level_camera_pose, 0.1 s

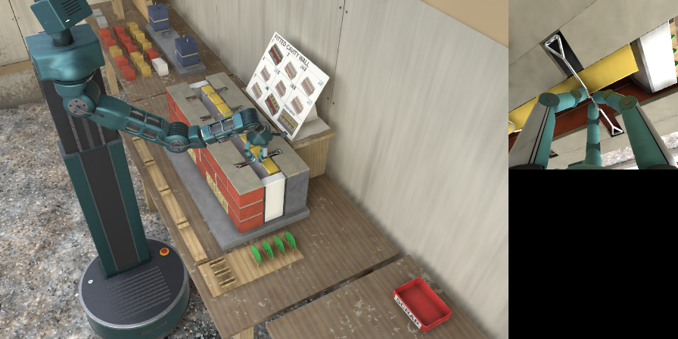R 23 1217 1364, -1 100 -1, -53 -1 -85, 13, tips 0 -18 152, 7 4 151, -15 9 153. Base. Camera 2245, 0 68 73, 100 0 0
R506804591499600499447499415013t500500500i500500500m500500500 B500500500

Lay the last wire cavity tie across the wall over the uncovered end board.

R506804591499600499447499415034t500488496i509505499m491505498
